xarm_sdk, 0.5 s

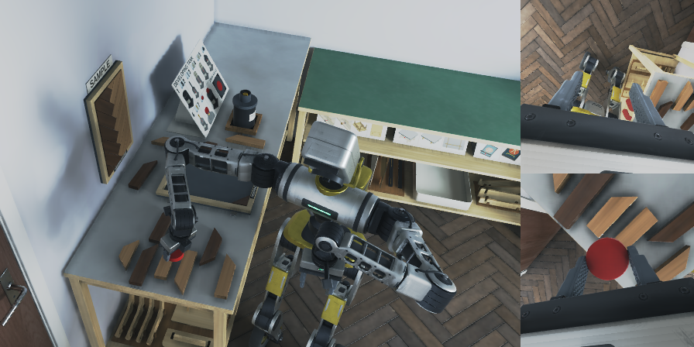R 339 -384 164, -6 -25 -97, -97 25 0, 58. L 340 101 343, 0 0 -100, 26 -97 0, 69. Base. Camera 1151 286 1506, -66 -31 -68, -48 87 6
right.set_servo_cartesian([338.7, -383.5, 163.7, -179.8, -15.0, -104.5])
right.set_gripper_position(445)
left.set_servo_cartesian([339.7, 101.1, 342.8, 179.8, -0.1, 14.9])
left.set_gripper_position(534)
base.move(0.0, 0.0, 0.0)

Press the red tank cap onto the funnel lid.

right.set_servo_cartesian([337.8, -385.1, 163.6, -179.8, -15.0, -104.8])
right.set_gripper_position(391)
left.set_servo_cartesian([339.9, 99.3, 342.7, 179.8, -0.1, 14.9])
base.move(-0.2, 0.0, -12.6)
